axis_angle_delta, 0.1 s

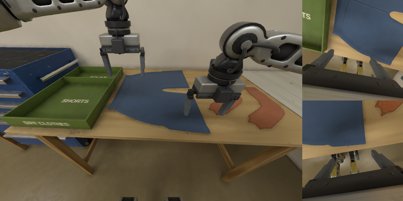R 361 -180 934, 0 0 -100, 0 -100 0, 110. L 479 92 1020, 0 0 -100, 0 -100 0, 110. Base. Head 0 40. Camera 125 0 1182, 76 0 -65, 0 -100 0

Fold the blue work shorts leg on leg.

right position: 0.1 0.1 0.0; rotation: -0.92 0.38 -0.06 0.1
left position: 0.0 0.1 0.0; rotation: -0.91 -0.42 0.04 0.1
base: 0.0 0.0 -2.2
